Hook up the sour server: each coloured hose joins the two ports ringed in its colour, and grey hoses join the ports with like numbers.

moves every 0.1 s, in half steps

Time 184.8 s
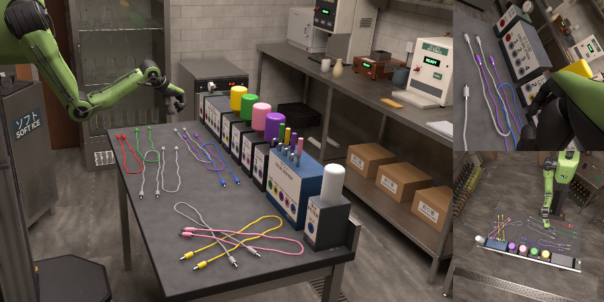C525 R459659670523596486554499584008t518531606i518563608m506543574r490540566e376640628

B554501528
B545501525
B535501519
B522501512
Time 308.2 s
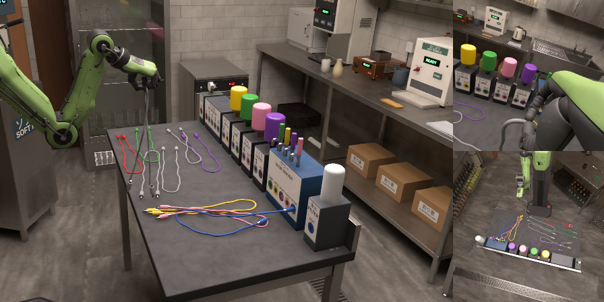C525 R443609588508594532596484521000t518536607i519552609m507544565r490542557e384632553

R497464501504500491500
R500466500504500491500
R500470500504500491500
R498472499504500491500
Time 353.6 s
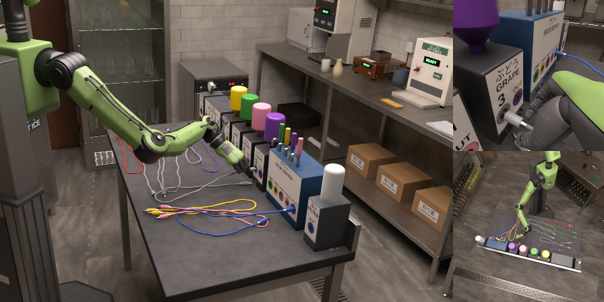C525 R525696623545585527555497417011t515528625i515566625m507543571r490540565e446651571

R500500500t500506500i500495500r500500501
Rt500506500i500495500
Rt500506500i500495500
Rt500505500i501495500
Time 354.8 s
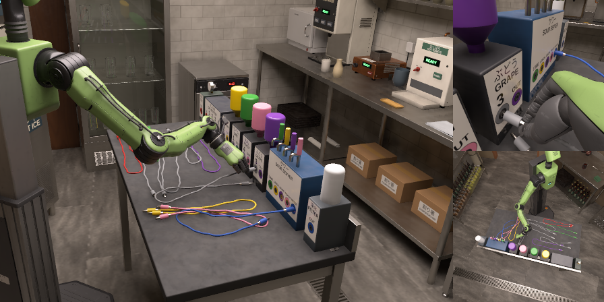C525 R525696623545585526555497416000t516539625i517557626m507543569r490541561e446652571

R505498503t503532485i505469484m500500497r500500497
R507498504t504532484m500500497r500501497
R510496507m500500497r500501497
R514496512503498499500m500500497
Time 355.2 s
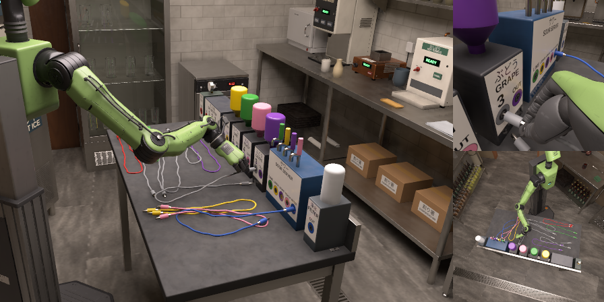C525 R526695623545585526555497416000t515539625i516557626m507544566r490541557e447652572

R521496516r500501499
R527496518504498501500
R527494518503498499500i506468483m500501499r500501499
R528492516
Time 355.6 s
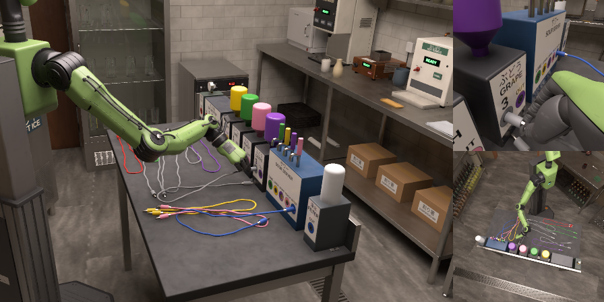C525 R527695623544586527554498416000t514539624i516557626m507544564r490542556e447652574

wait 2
R523494513
hold
R521494512t505531485i506469484
R516498508t503521491i504478490m500500502r500499502
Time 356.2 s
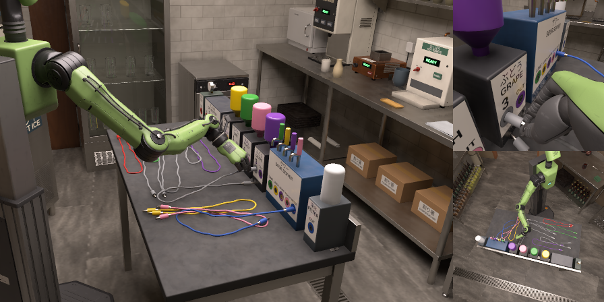C525 R527695624544586526554498416000t514539624i516557626m507545563r490543556e447652575

R510502507t502501497i501497497m500497504r500498506
R502502504501498498500t501487500i499511500m499499509r500499507
R497500501499498497500t501485500i499513500r500500507
R492498497t500486501i499513500m500501505r500499505
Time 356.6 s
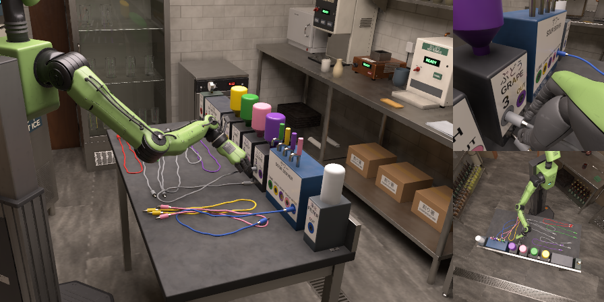C525 R527695624545585527555497417010t515529624i515565625m506543571r490541563e447651573

R487494494498500499500t500494500i500506500m500500502
R481478492497500498500t500499500i500501500m500500502
R476464493493502496500i500498500
R469452492493504496500
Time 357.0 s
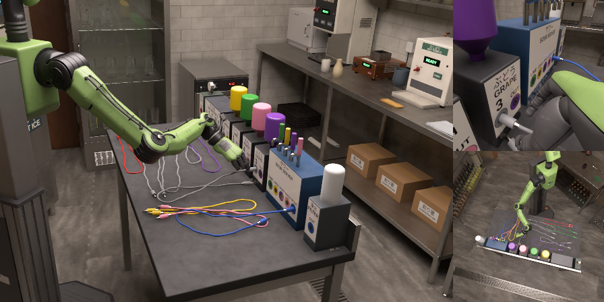C525 R523691622547585524554494416018t515524624i515571625m506543574r490540566e447650569

R461448491493504493500
R456454490494504494500
R461464491495504497500
R477480495497502498500
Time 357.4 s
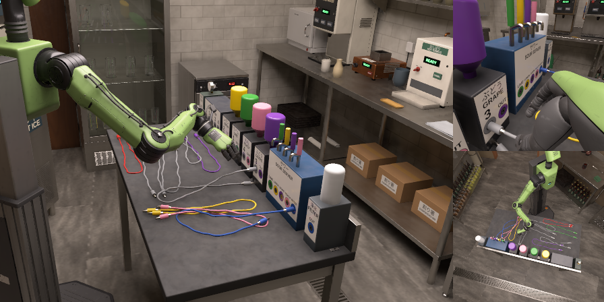C525 R515681620551584519551488415018t515524624i515570625m506543574r490540566e448647565

hold
hold
hold
B500500501
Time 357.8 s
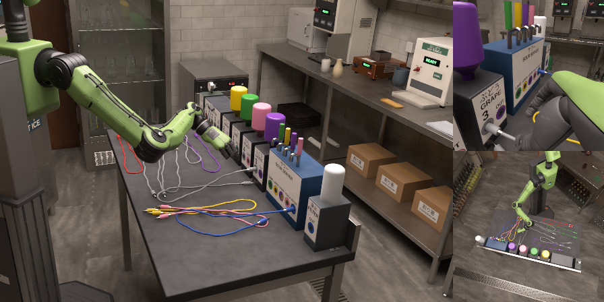C525 R514680620552584519551487415018t515524624i515570625m506543574r490540566e448647564

B498500510
B496500528
B494500547
R498498503 B492500559
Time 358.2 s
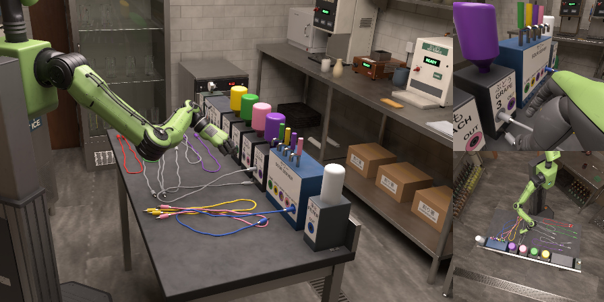C525 R512680627550584521555488418018t515524624i515570625m506543574r490540566e449647571

B491499562
B492500558
B494500546
B496500526
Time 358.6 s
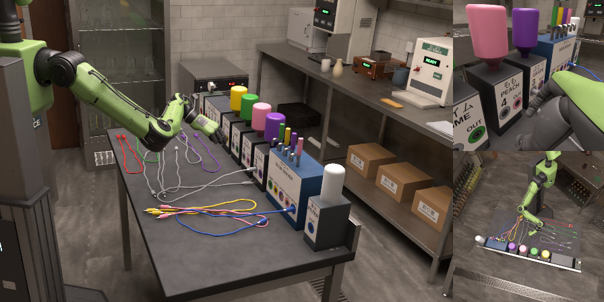C525 R500680655546584530569487429018t515524624i515570625m506543574r490540566e449647586

hold
R501500498
hold
hold
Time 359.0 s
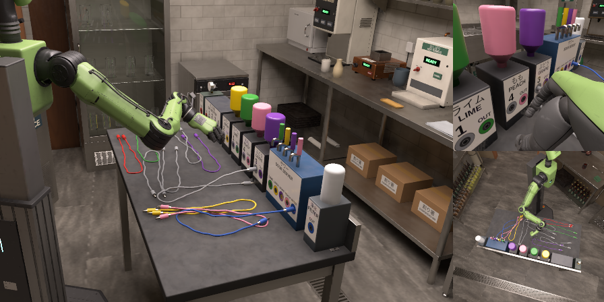C525 R499680657545584531570487430018t515524624i515570625m506543574r490540566e449647587

hold
hold
hold
R495504475499502494500
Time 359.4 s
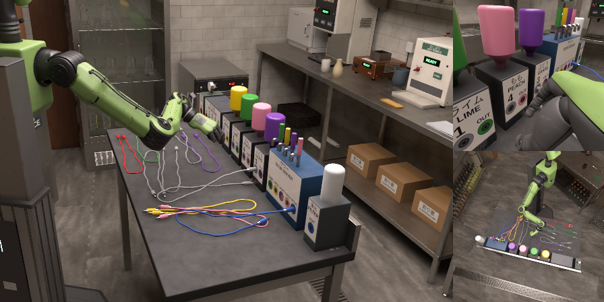C525 R499680657545584531570487430018t515524624i515570625m506543574r490540566e449647587

R491506448495504489500
R484508427493504486500
R480510415494504484500
R476510410492502483500
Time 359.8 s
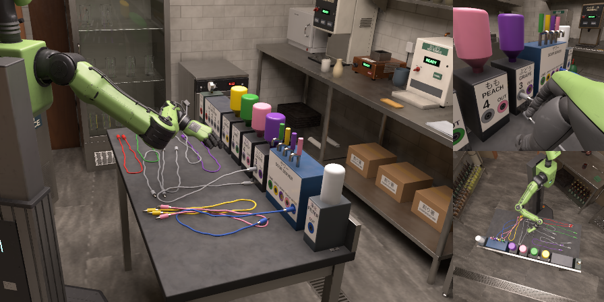C525 R496682642555580526567478429018t515524624i515570625m506543574r490540566e452640575

R474512409493502486500
R475528414498508492500
R479544426506514499500
R484554444511520505500
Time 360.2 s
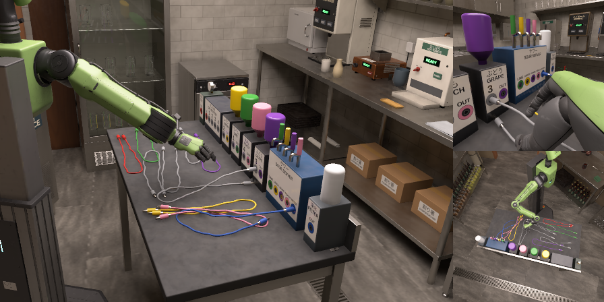C525 R491688623562576522561472426018t515524624i515570625m506543574r490540566e453632565

R487558465513522509500
R489552483512518511500
R491540492509512508500
R495522497
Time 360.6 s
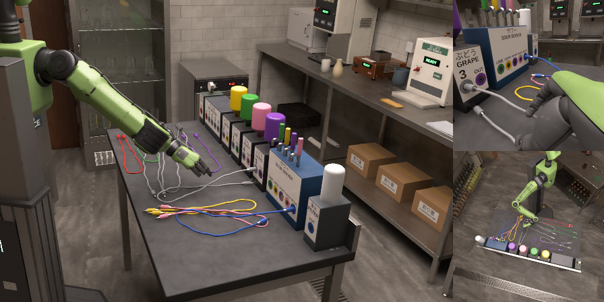C525 R489698618560577521552483416018t515524624i515570625m506543574r490540566e448640562

R497508501502502501500
hold
hold
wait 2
R499498502500500500500
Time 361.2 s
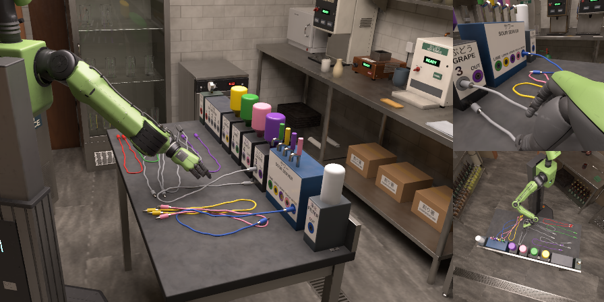C525 R489700618560578521551484416018t515524624i515570625m506543574r490540566e447641562

hold
hold
hold
R517496507499500497500
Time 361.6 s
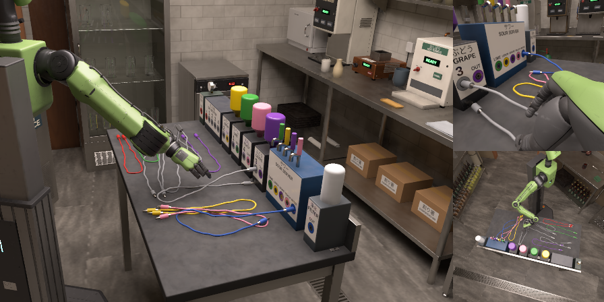C525 R489699618560577521551484416018t515524624i515570625m506543574r490540566e447641562

R537492513499500494500
R548496515
R549506513501500498500
R531524504506500502500
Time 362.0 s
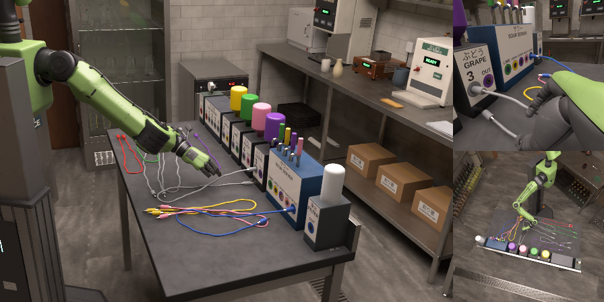C525 R499700621561576521551483415018t515524624i515570625m506543574r490540566e448641566

R510538499508498506500
R499540497510498507500
R499534497510498507500
R501530498508498506500
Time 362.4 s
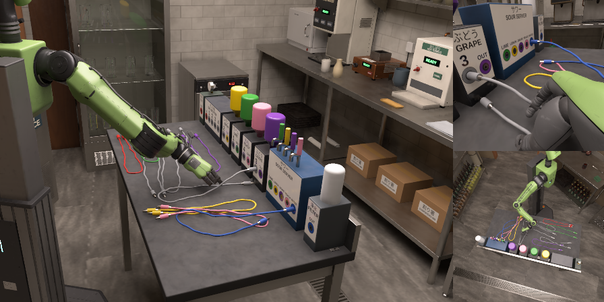C525 R499708621557577528552491415018t515524624i515570625m506543574r490540566e446643565

R501522503508500503500
R496512514509500504500
R492504531509498504500
R489500538507498504500
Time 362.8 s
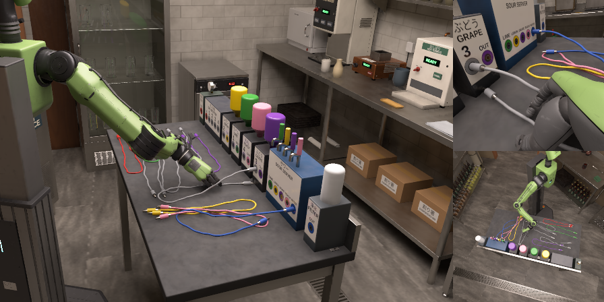C525 R498710625555577533553498415018t515524624i515570625m506543574r490540566e445645565

R491500539504500505500
R491500539500502507500
R491500539497500508500
R492500541496500509500
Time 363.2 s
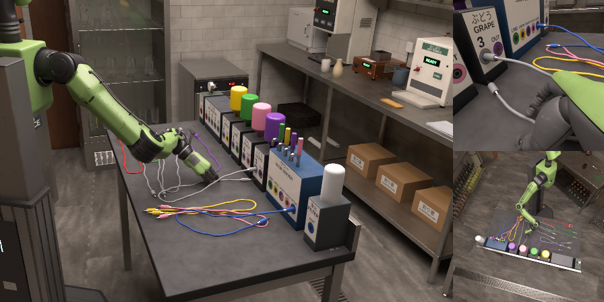C525 R496710634551580532553501415018t515524624i515570625m506543574r490540566e443651571

R492502538496500509500
R495502523
hold
Rt501509498i501491498m500500499r500500499
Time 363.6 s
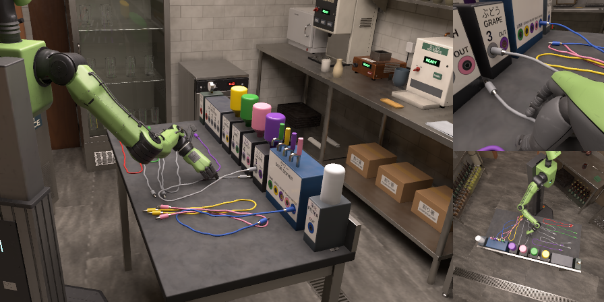C525 R495711638548582531553501415017t515524624i515570625m506543574r490540566e441654576

Rt502520495i503480495m500500497r500500497
R501502503t503529490i504472490m500500497
Rt499491502i498509502m500500501r500500501
Ri497517505
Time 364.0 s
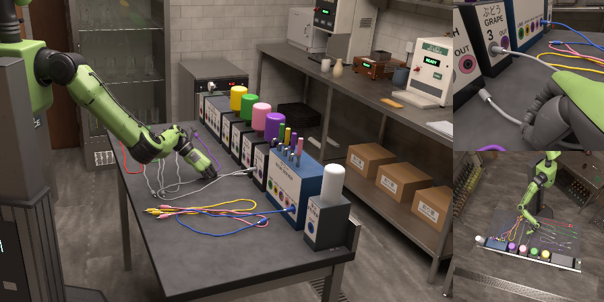C525 R496711638548582531553502415000t516540620i517554621m506543572r490540564e441654576

R499500497
Ri499506501m500500501
Ri499505500
hold
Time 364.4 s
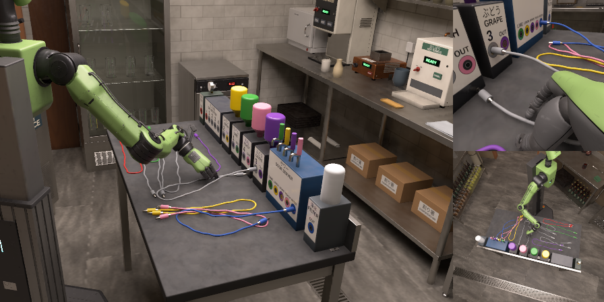C525 R495711638548582532553502415015t515525624i515567625m506543574r490540566e441654576

R503502499i499505501
R517500507500508500500t499499500
R533498512499516502500i499504501
R541498518498518503500
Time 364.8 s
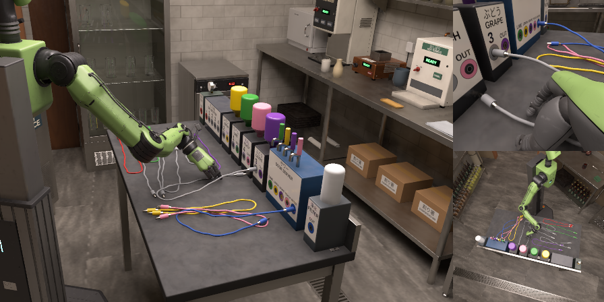C525 R499710639550582528548502412018t515524624i515571626m506543574r490540566e441655580

R542498516498516503500
R543498514501516503500i499500500
R544498513501514503500i500499500
R543500512499514504500
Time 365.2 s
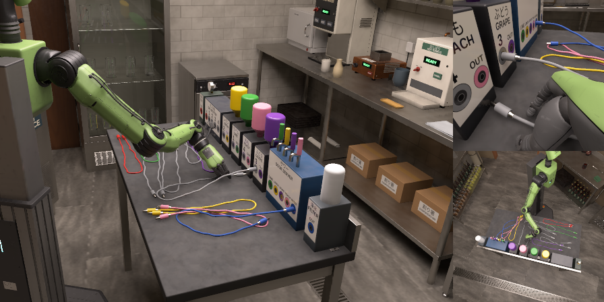C525 R510710642550584521536502407019t515524624i515571626m506543574r490540566e442655592

R542500509501512506500t500501500i500499500
R536500507501510506500i500499500
R531500504501506506500
R525502502i500499499
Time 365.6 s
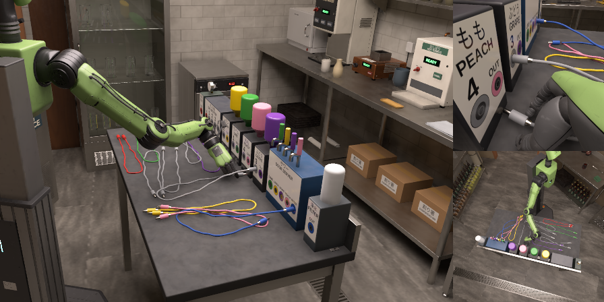C525 R517710644548586518529504404017t515525624i515570626m506543574r490540566e443653602

R522504500501500503500
R514504500
R509504501i500501501
R506504499
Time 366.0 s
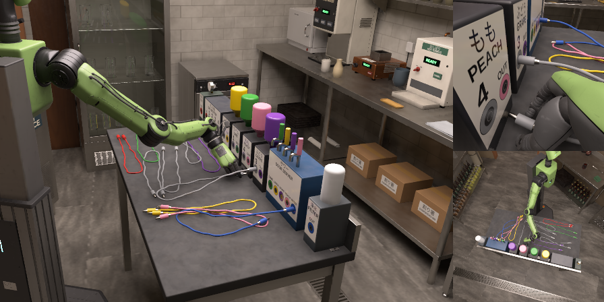C525 R520710644547586519529505405016t515525624i515568625m506543574r490540566e444652604

Ri500502501
hold
Ri499504501
Rt500504500i499499501
Rt500505500i499497500
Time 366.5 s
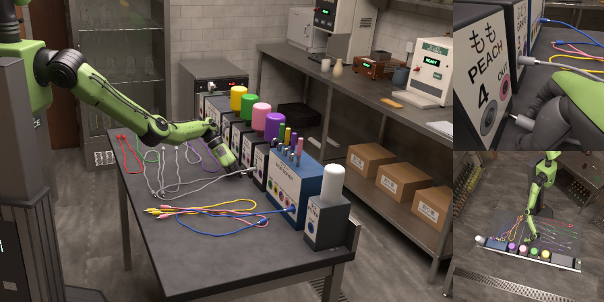C525 R520710644547586519529505405015t515525624i515567625m506543574r490540566e444652604

Ri500496500
Rt500504500i500495500
Rt500504500
R499504504t500504500i500495500
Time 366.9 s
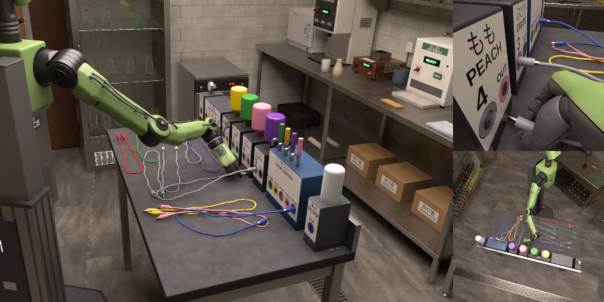C525 R520710643547586519529505404007t515531624i515563626m506543574r490540566e444652604

Rt500504500i500494500
Rt500504500i500498500
Rt501503499i501494498
Rt501510496i502487495m500500497r500501498
